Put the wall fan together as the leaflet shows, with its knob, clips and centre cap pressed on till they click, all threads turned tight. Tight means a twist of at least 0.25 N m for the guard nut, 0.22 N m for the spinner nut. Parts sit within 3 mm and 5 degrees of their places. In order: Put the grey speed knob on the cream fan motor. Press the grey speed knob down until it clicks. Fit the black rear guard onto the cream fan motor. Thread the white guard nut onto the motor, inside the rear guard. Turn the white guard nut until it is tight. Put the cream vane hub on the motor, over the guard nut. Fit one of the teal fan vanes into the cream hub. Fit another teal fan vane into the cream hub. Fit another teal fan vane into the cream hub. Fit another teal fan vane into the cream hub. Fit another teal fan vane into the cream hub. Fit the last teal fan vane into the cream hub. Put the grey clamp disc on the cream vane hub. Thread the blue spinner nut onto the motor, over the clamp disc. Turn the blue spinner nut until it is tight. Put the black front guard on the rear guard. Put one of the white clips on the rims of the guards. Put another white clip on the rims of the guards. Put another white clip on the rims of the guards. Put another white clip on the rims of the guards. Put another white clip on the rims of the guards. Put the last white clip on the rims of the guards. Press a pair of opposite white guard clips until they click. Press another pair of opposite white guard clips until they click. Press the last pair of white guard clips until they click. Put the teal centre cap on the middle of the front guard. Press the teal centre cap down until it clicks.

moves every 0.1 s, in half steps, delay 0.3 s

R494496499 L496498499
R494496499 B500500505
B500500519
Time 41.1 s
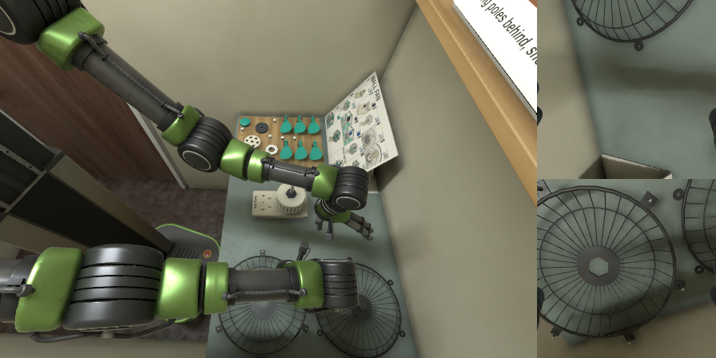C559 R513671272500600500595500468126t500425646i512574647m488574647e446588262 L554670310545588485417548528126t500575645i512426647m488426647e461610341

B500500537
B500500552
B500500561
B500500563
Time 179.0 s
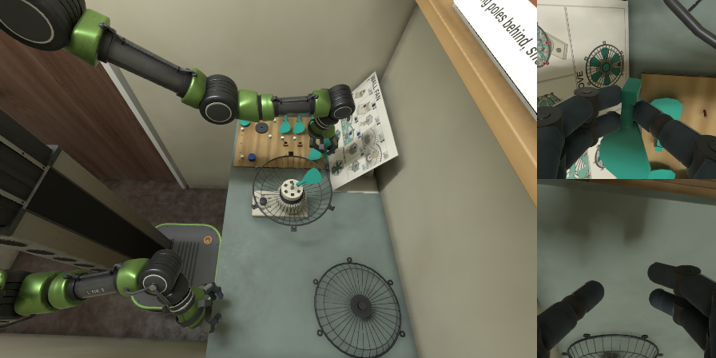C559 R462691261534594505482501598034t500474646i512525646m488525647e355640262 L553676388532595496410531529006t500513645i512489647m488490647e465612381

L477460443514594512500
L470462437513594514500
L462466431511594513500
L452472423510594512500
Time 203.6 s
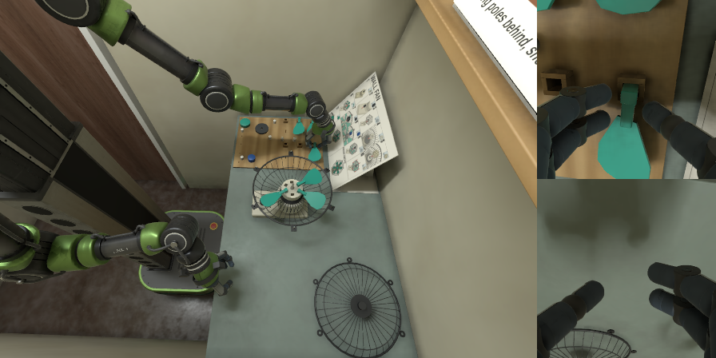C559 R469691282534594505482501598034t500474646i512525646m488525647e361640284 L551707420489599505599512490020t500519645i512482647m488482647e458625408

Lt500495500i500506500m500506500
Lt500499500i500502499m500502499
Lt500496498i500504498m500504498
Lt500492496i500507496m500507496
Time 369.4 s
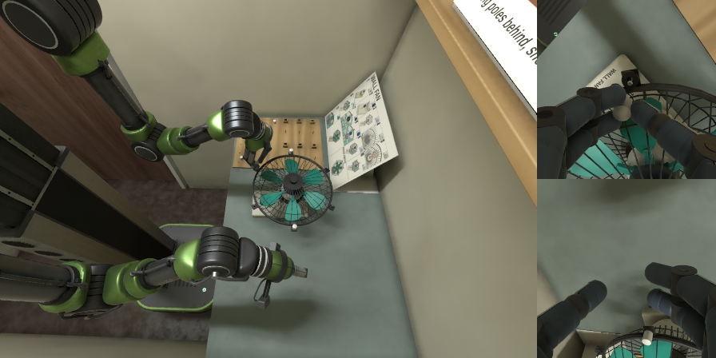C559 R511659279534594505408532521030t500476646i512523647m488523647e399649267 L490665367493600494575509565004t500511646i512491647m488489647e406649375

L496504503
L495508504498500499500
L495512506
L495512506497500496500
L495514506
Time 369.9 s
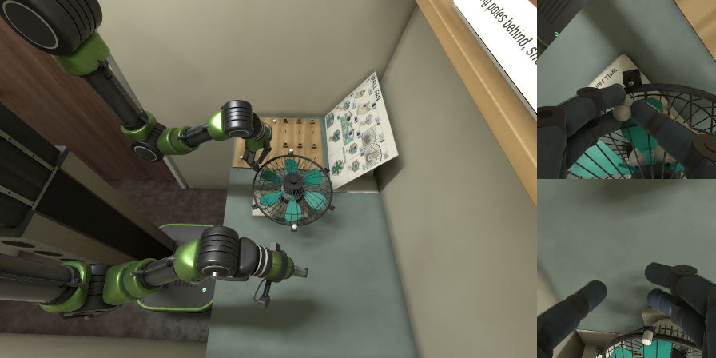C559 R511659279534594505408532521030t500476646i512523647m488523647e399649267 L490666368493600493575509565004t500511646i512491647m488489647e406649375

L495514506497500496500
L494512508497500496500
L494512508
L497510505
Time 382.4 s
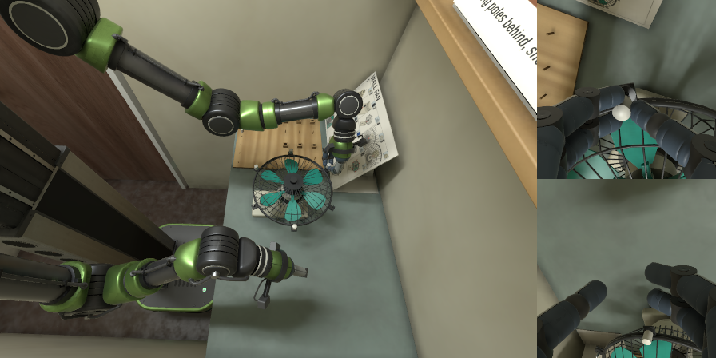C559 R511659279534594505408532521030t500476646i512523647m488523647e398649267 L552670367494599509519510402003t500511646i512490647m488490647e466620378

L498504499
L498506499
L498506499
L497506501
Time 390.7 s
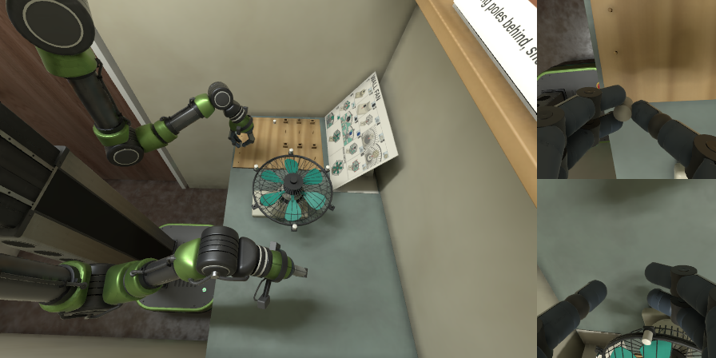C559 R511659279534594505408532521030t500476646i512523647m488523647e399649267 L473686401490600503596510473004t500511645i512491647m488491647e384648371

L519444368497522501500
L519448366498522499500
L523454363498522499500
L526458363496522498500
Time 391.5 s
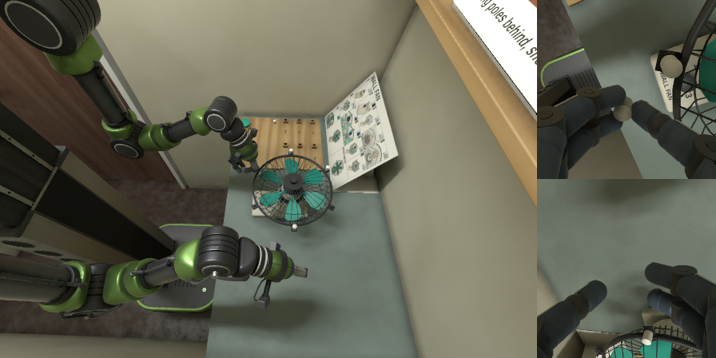C559 R511659279534594505408532521030t500476646i512523647m488523647e399649267 L479670359491600505586510450004t500511645i512491647m488491647e392649378

L528482384497518501500
L521486407498512499500
L512492441498508499500
hold
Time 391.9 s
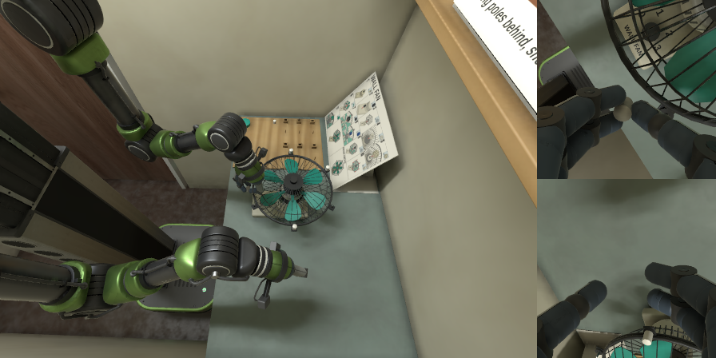C559 R511659279534594505408532521030t500476646i512523647m488523647e399649267 L485666338491599506579510440004t500511645i512491647m488491647e405649374

hold
hold
hold
hold
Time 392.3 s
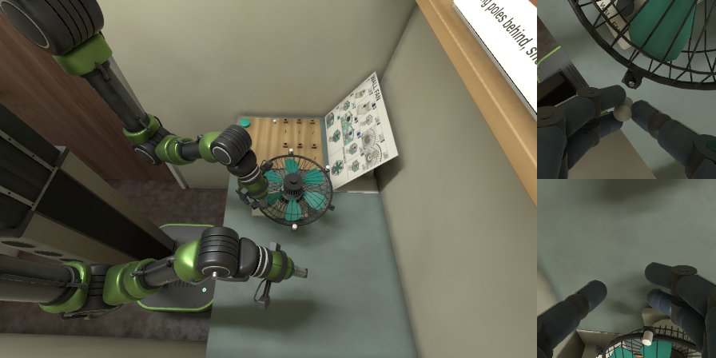C559 R511659279534594505408532521030t500476646i512523647m488523647e399649267 L487665331492599505577510437004t500511645i512491647m488491647e409648372

hold
hold
L498500504
hold
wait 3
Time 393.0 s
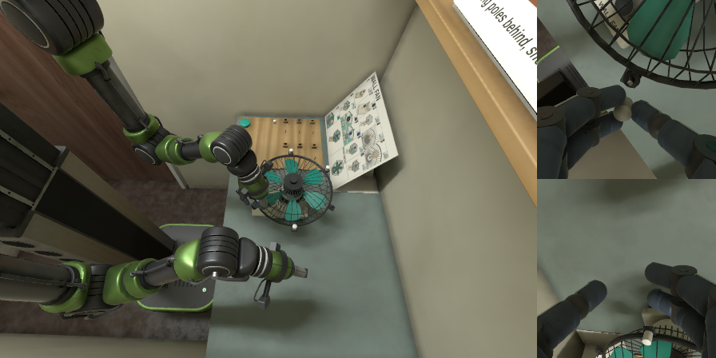C559 R511659279534594505408532521030t500476646i512523647m488523647e399649267 L487665331492600505577510437004t500511645i512491647m488491647e409648372

L498502499
L499506502
L501510503503500499500
L502512505
L504512505
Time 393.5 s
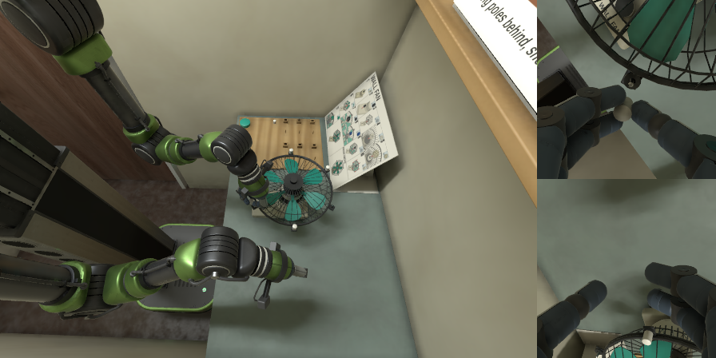C559 R511659279534594505408532521030t500476646i512523647m488523647e399649267 L487665331492600505577510437004t500511645i512491647m488491647e409648372

L504512505
L504512505503500499500
L503512504
L503512504
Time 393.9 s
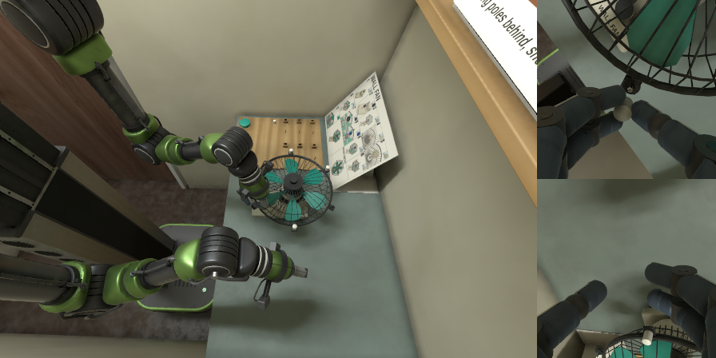C559 R511659279534594505408532521030t500476646i512523647m488523647e399649267 L488667332492599506577510437004t500511645i512491647m488491647e408648372

L501512503
L501510503
hold
L497504501
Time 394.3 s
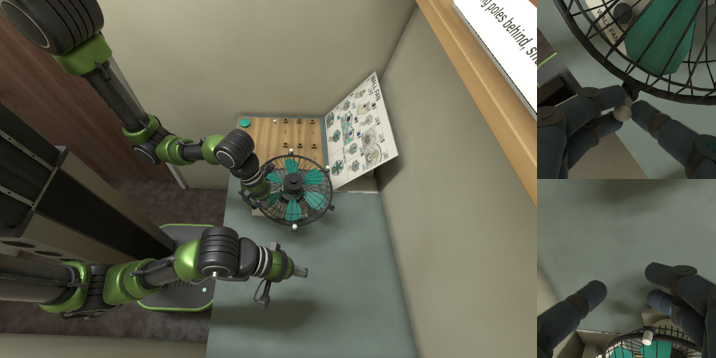C559 R511659279534594505408532521030t500476646i512523647m488523647e399649267 L488669332492599507577511437004t500511645i512491647m488491647e408648372

L497504501
L497504501
L498504499
L498504499
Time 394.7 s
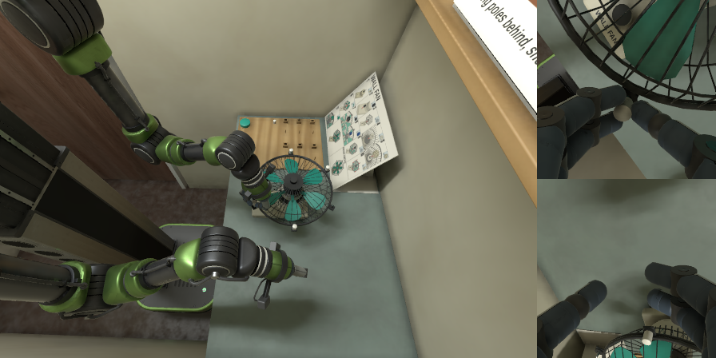C559 R511659279534594505408532521030t500476646i512523647m488523647e399649267 L489671332492599507577511437004t500511645i512491647m488491647e408648372

L498506499
L497508501
L497508501
hold
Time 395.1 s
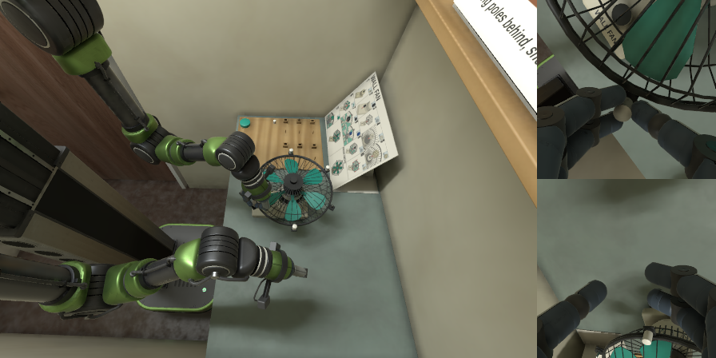C559 R511659279534594505408532521030t500476646i512523647m488523647e399649267 L489672332492599507577511437003t500511645i512491647m488491647e407649373

hold
hold
hold
Lt500498499i500502499m500501499
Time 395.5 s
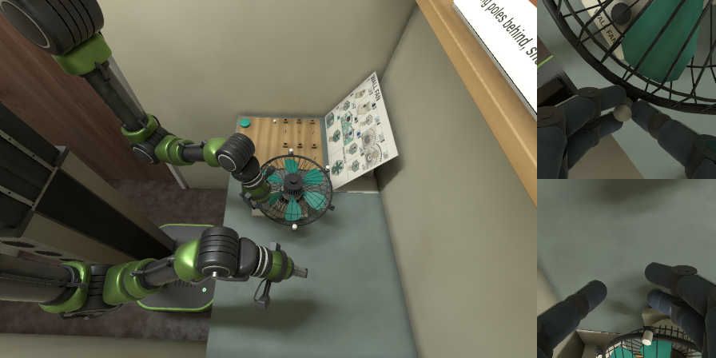C559 R511659279534594505408532521030t500476646i512523647m488523647e399649267 L489673332492599507577511437003t500511645i512491647m488491647e407649373

Lt500499500i500501500m500501500
Lt500501500i500499500m500499500
Lt500503500i500497500m500497500
Lt500504500i500496500m500496500
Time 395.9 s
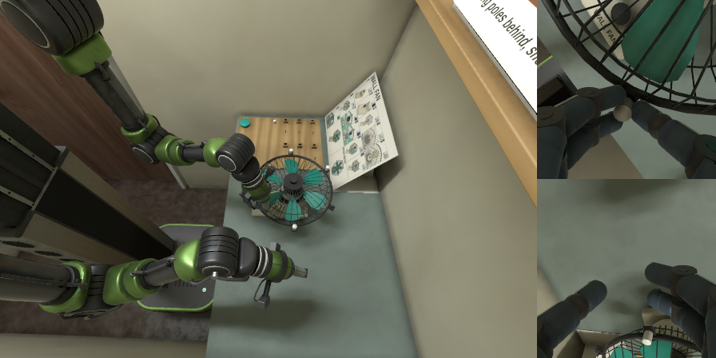C559 R511659279534594505408532521030t500476646i512523647m488523647e399649267 L489673332492599507577511437004t500512645i512491647m488490647e407649373

Li500496500m500496500
Li500496500m500497500
hold
L500498500
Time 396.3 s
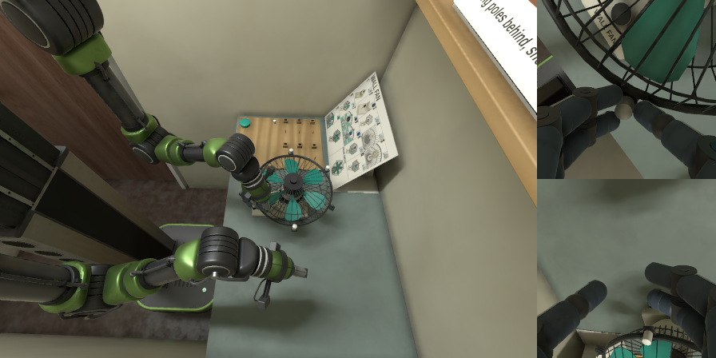C559 R511659279534594505408532521030t500476646i512523647m488523647e399649267 L488673332492599507577511437011t500515645i512487647m488487647e407649373

Lt500501500
L498486504
L495464511501504498500
L486450531499514497500
L473450565498532495500i500501500
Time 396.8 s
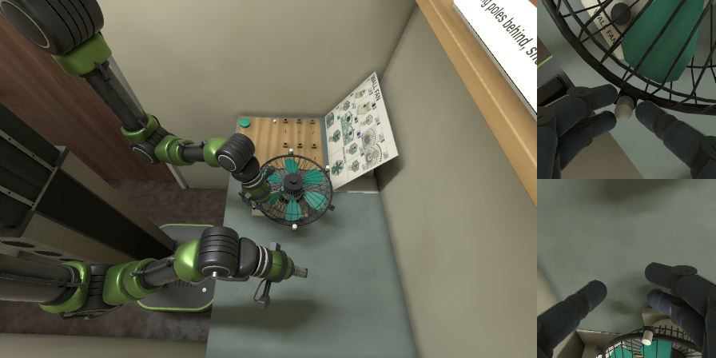C559 R511659279534594505408532521030t500476646i512523647m488523647e399649267 L489673332492599507577511437014t500516645i512484647m488485647e407649373

L461464597497548492500
L457478619498558490500
L456490628499562488500
L462504631502566488500
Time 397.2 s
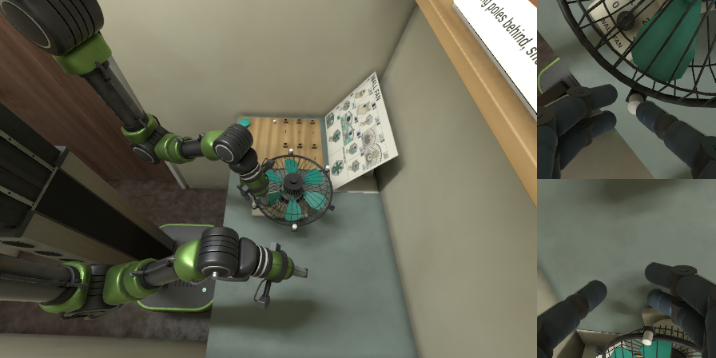C559 R511659279534594506408532521030t500476646i512523647m488523647e399649267 L487666338495600508571509430014t500516645i512485647m488485647e404649375

L472518629506566485500
L483536624508564484500
L497552620513560484500
L512568612515556483500
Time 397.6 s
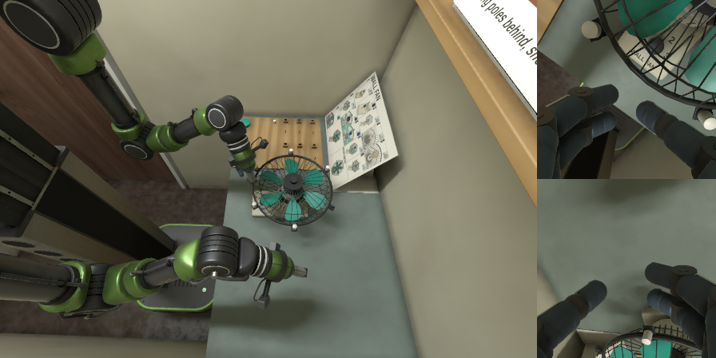C559 R511658279534594506408532521030t500476646i512523647m488523647e399649267 L480665359504600507543505410014t500516645i512485647m488485647e394649377

L526576606517550484500
L537580602520546488500
L545578600521542490500
L553572599522540493500
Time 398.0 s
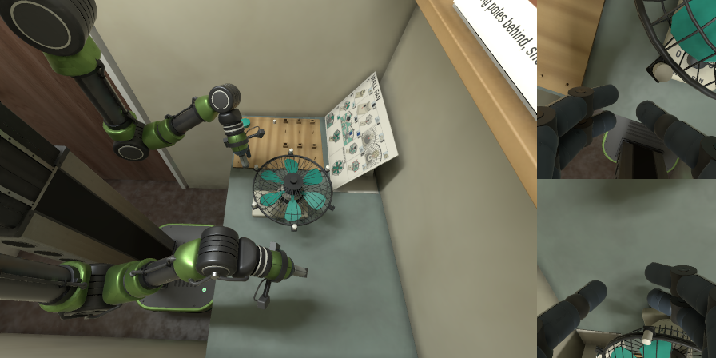C559 R511659279534594506408532521030t500476646i512523647m488523647e399649267 L481673378516598510512508401014t500516645i512485647m488485647e391649376

L556566601522538496500
L559560604521538498500
L560554607522538500500
L560548610522538505500
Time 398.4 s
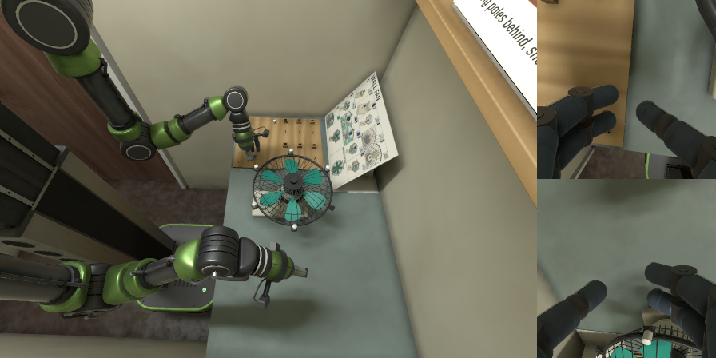C559 R511659279534594505408532521030t500476646i512523647m488523647e399649267 L488686394524596516490519402014t500516645i512485647m488485647e398649377

L560544612523540507500
L559540613523544507500
L557536617525548508500
L552532617525556513500
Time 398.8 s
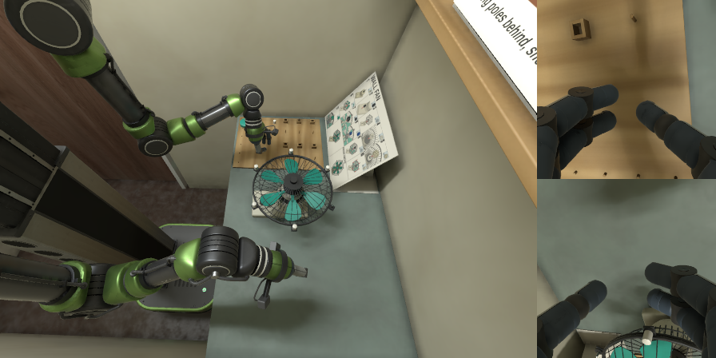C559 R511659279534594505408532521030t500476646i512523647m488523647e399649267 L498695412527594521469530410014t500516645i512485647m488485647e412648383

L546526616524562519500
L536518609521570524500
L525510600519574528500
L511504589513578531500
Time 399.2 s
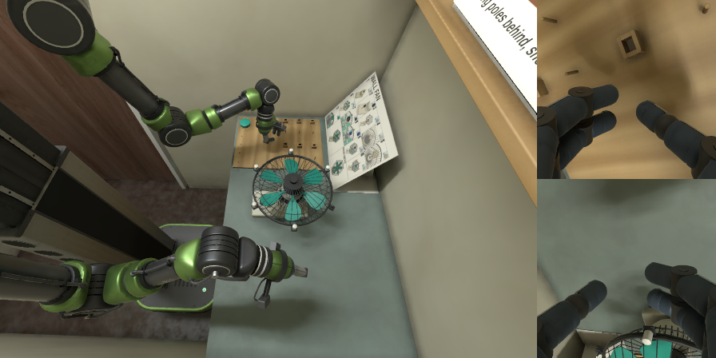C559 R511659279534594505408532521030t500476646i512523647m488523647e399649267 L508701431529592526444538426014t500516645i512485647m488485647e426644392

L497496580509578536500
L483486572501578537500
L473480565498570535500
L465474559492556532500
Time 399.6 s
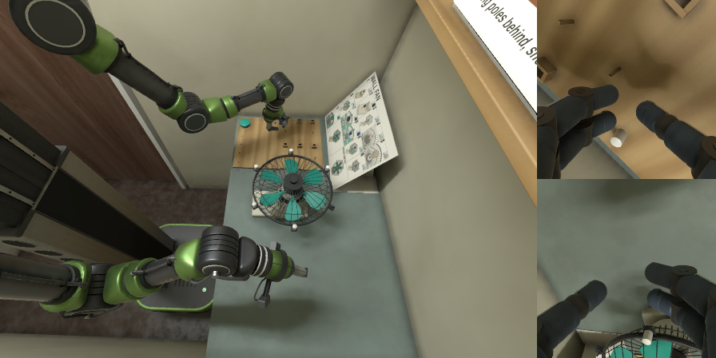C559 R511659279534594505408532521030t500476646i512523647m488523647e399649267 L512704447525594523415532459014t500516645i512485647m488485647e439636400

L468476544492536525500
L477482527494520517500
hold
hold
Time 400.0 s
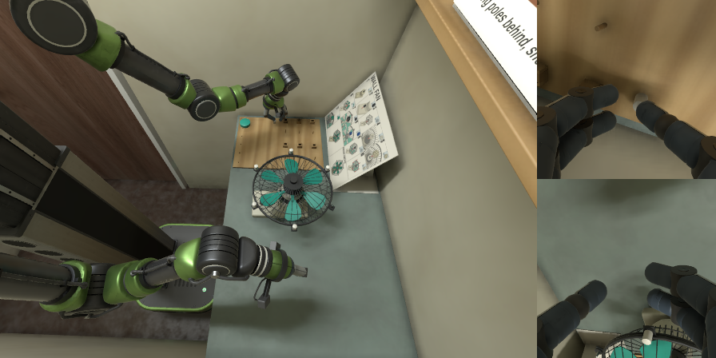C559 R511659279534594505408532521030t500476646i512523647m488523647e399649267 L508701458514598514401515493014t500516645i512485647m488485647e445631407

hold
hold
hold
hold
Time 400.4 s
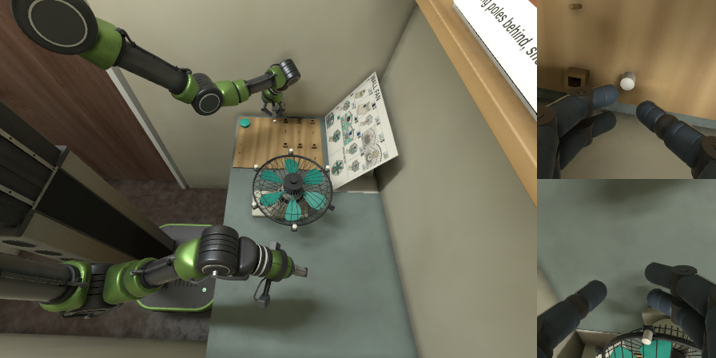C559 R511659279534594505408532521030t500476646i512523647m488523647e399649267 L506700460509599511400509499014t500516645i512485647m488485647e446630408

L499498497
hold
L498496495
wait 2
L498498499
L498498499
L498500499t500502500i500497500m500497500
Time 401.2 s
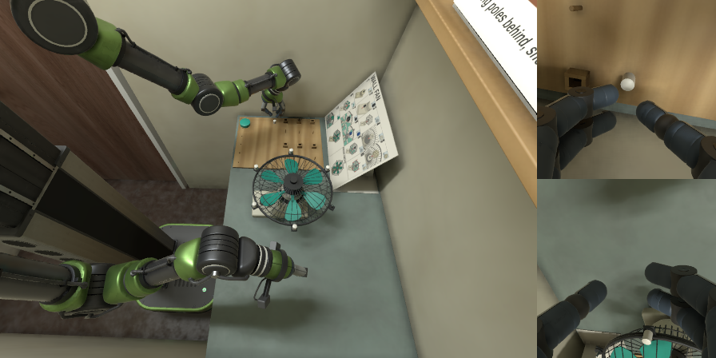C559 R511659279534594505408532521030t500476646i512523647m488523647e399649267 L506700460509599511400509499014t500516645i512485647m488485647e446630408

L498508499500510500500
L498522499500520500500t500502500m500498500
L496538498498528499500
L496548498498528499500
L496548498500520500500
L496542498501512498500
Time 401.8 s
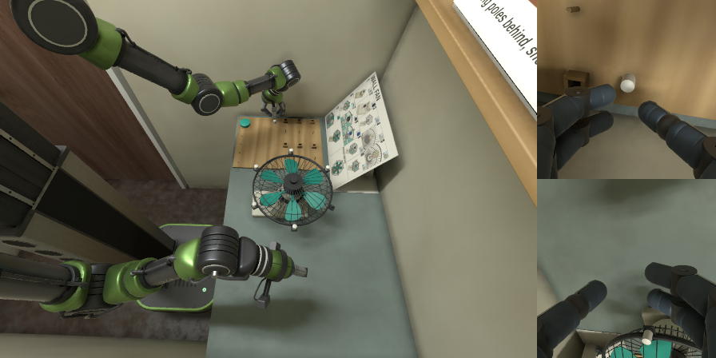C559 R511659279534594505408532521030t500476646i512523647m488523647e399649267 L506702460510599510401509505018t500518645i512483647m488483647e446630408

L499528497
hold
hold
hold
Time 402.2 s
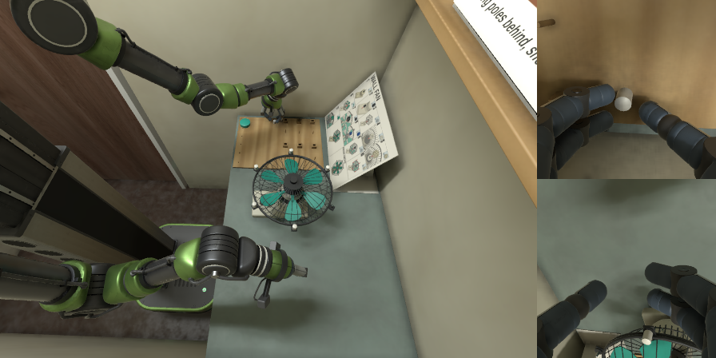C559 R511659279534594505408532521030t500476646i512523647m488523647e399649267 L506710460511599509402509516019t500519645i512482647m488483647e446630408

hold
Lt500495500i500506500m500505500
hold
Li500506500m500505500
Lt500495500i500506499m500505500
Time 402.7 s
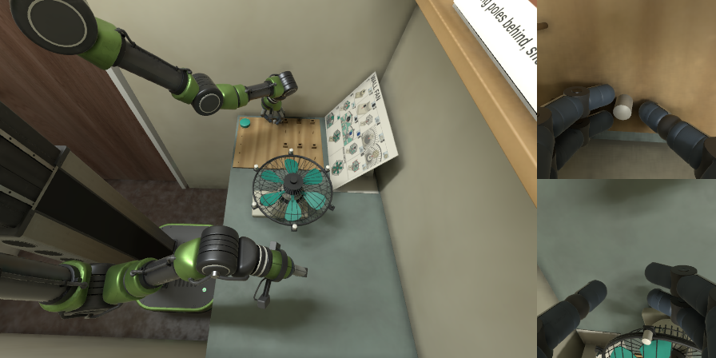C559 R511659279534594505408532521030t500476646i512523647m488523647e399649267 L506711460511599509402510516017t500518645i512483647m488484647e446629408

Li500506500m500505500
Lt500495500i500506500m500505500
Lt500498499i500501499m500502499
Lt500497498i500502498m500502498
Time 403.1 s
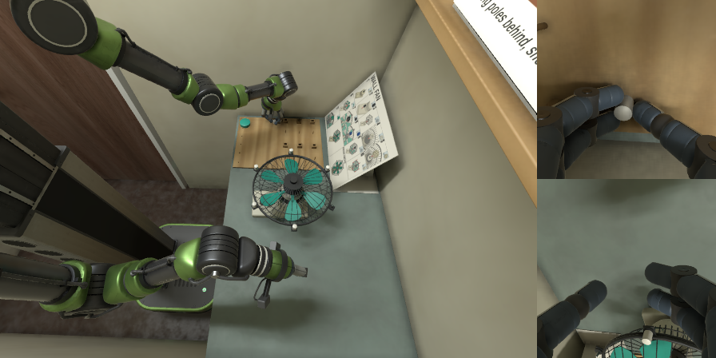C559 R511659279534594505408532521030t500476646i512523647m488523647e399649267 L506711460511599509402510516005t500512646i512490647m488489647e446630408

L502488492500502500500
L512468481500508500500
L528448458501518498500
L546436433503530499500
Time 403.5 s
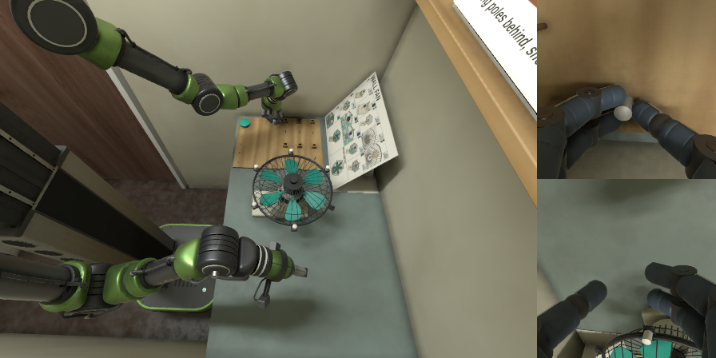C559 R511659279534594505408532521030t500476646i512523647m488523647e399649267 L506711460511599509402510516004t500512645i512491647m488490646e446630408

L560436409504540497500
L567436397504546497500
L568440389502548496500
L567440388502548496500
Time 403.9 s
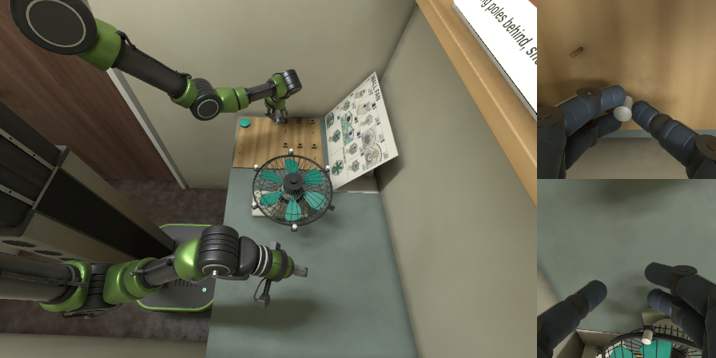C559 R511658279534594505408532521030t500476646i512523647m488523647e399649267 L512702451513599508405510529004t500512645i512491647m488490646e446632402

L566442385502548496500
L562442384502548496500
L555444380502548496500
L548444376501546498500
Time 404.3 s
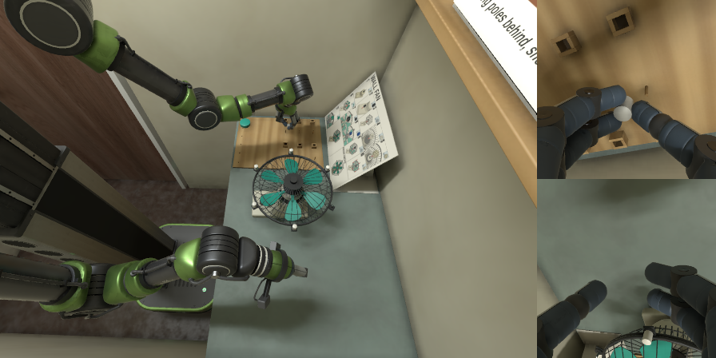C559 R511659279534594505408532521030t500476646i512523647m488523647e399649267 L524693434517598505416511554004t500512645i512491647m488490646e447634394

L544444376501546498500
L542444375500544500500
L546444375500544500500
L553442379499544502500
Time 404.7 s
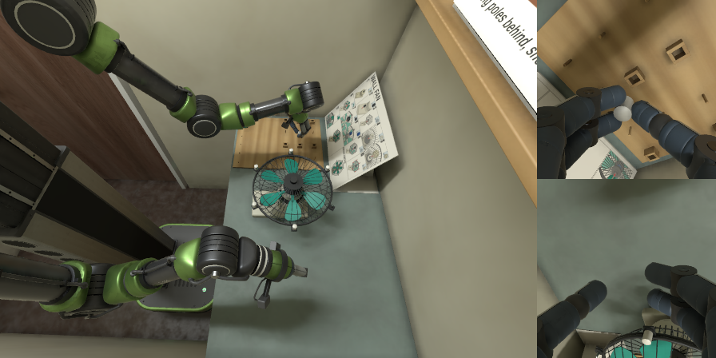C559 R511659279534594505408532521030t500476646i512523647m488523647e399649267 L533684414519598502433511573004t500512645i512491647m488490646e449634386

L557442381499544502500
L555444380499544502500
L548444376499544502500
L538446373499542502500
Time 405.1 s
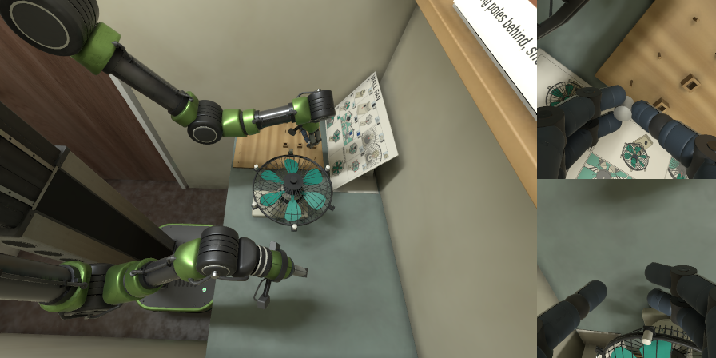C559 R511659279534594505408532521030t500476646i512523647m488523647e399649267 L541675395518598497453511588004t500512645i512491647m488490646e454631378

L527450370501542503500
L519454366501542503500
L514462363501542503500
L513472361499542502500
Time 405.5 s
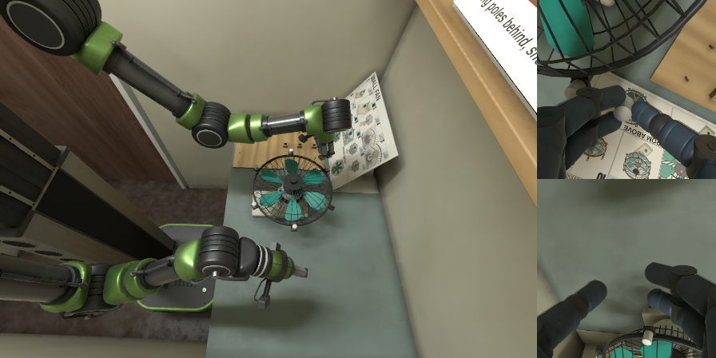C559 R511659279534594505408532521030t500476646i512523647m488523647e399649267 L548667374515599493475510596004t500512645i512491647m488490646e459626370

L511484360499540502500
L511496360499538502500
L512508371499534502500
L510516393499528502500
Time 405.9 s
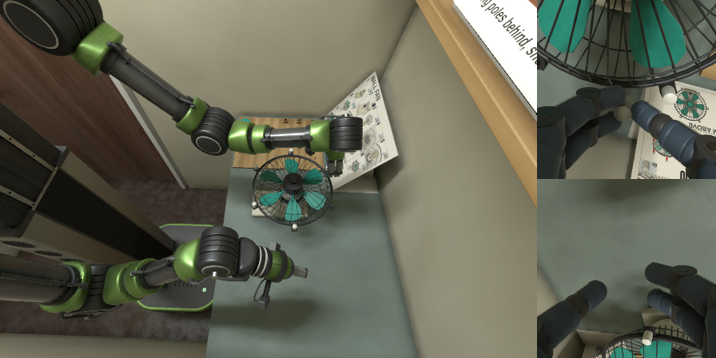C559 R511659279534594505408532521030t500476646i512523647m488523647e398649267 L551662352512599491498510600004t500512645i512491647m488490646e462622361

L508516423499520502500
L504512457
hold
hold
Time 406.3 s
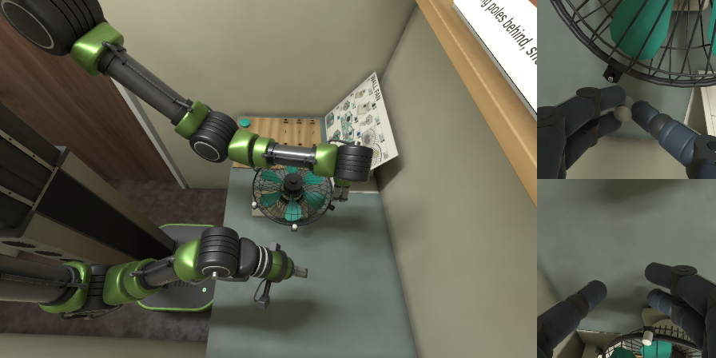C559 R511659279534594505408532521030t500476646i512523647m488523647e399649267 L553664334509599489514510599004t500512645i512491647m488490646e465617352

hold
hold
hold
hold
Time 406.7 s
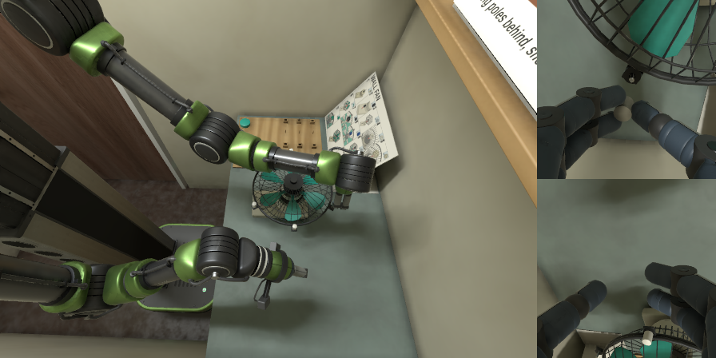C559 R511659279534594506408532521030t500476646i512523647m488523647e398649267 L553665331508599489516510598004t500512645i512491647m488490646e465616351

hold
L496498503
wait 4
L496502503
L494506504
L493510505
L491512504497500501500
L491512504
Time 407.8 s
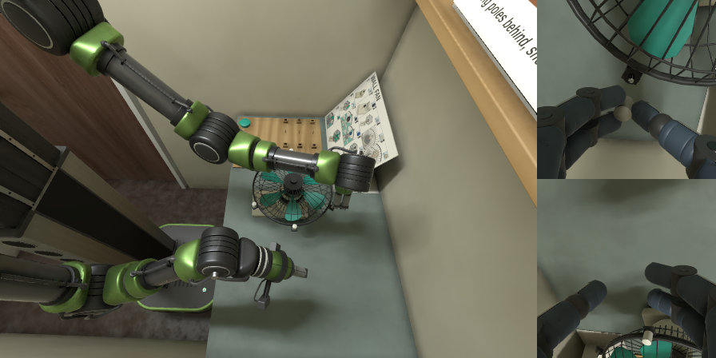C559 R511659279534594506408532521030t500476646i512523647m488523647e398649267 L553665332508599489516510598004t500512645i512491647m488490646e465616351

L491512504
L492512503499500502500
L492512503498500504500
L494512504
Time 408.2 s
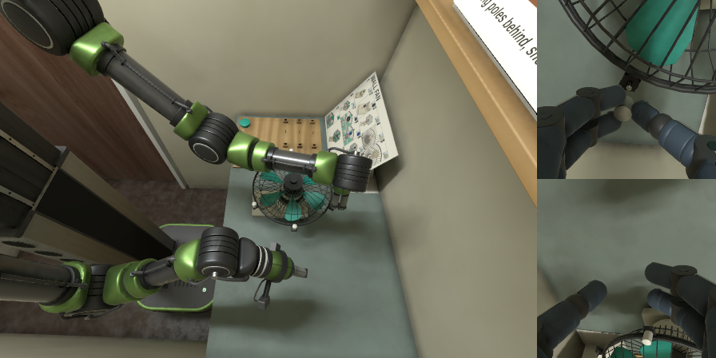C559 R511659279534594505408532521030t500476646i512523647m488523647e398649267 L552668332508599488516511598004t500512645i512491647m488490646e464617352

L494510504
L496508503
L496506503
L497504501i500503498m500502500
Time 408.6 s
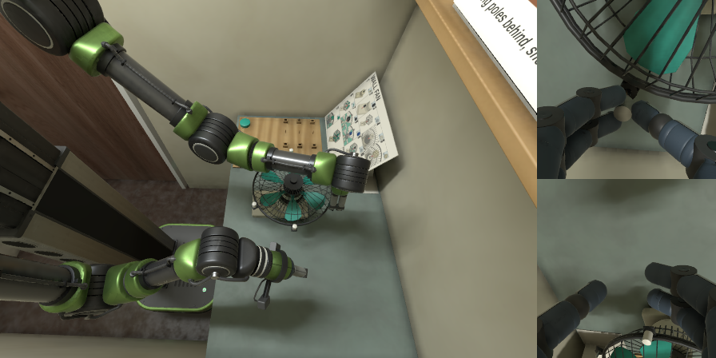C559 R511659279534594506408532521030t500476646i512523647m488523647e398649267 L551670332506599487516512598004t500512645i512491647m488490646e464618352

L497504501
L497504501
L497504501
L497504501
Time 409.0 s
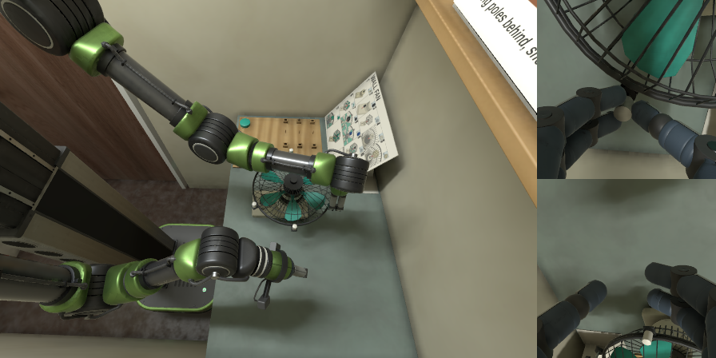C559 R511659279534594505408532521030t500476646i512523647m488523647e398649267 L551671333506599487516512598004t500512645i512491646m488489647e463618353

L497506501
L497506501
L497506501
hold
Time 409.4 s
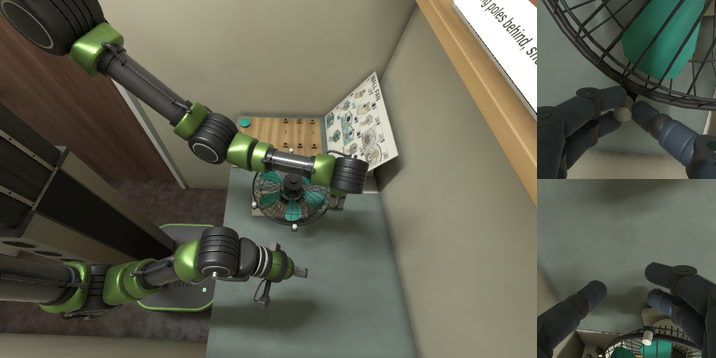C559 R511659279534594505408532521030t500476646i512523647m488523647e398649267 L551672332506599487516512598004t500512645i512491646m488489647e463618353

hold
hold
R502500519500496509500t500504500i500496500m500495500 Li500501500
R505504539500492518500t500506500i500494500m500494500 Lt500499500m500501500
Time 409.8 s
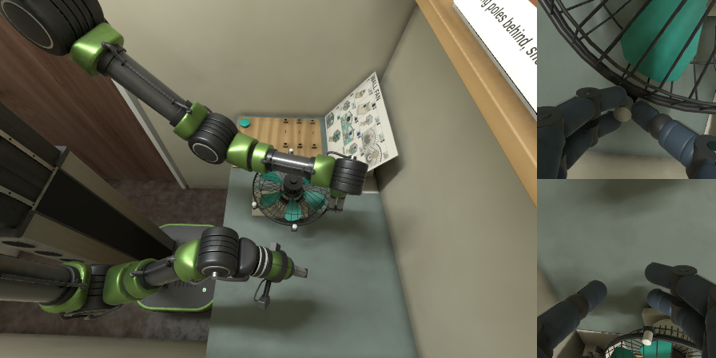C559 R511659279534594505408532521030t500476646i512523647m488523647e398649267 L551673332506599487516512598004t500512645i512491646m488489647e463618353

R509506561499488529500t500506500m500494500 Lt500501500i500499500m500499500
R512510573497486537500t500503499i500498499m500497499 L499494502498498499500t500502500i500498500m500498500
R512510582497484541500t500509497i500493498m500492498 L504474506498494499500t500503500i500497500m500497500
R512510585496484543500t500504499i500497499m500497499 L509454514496484495500m500497500
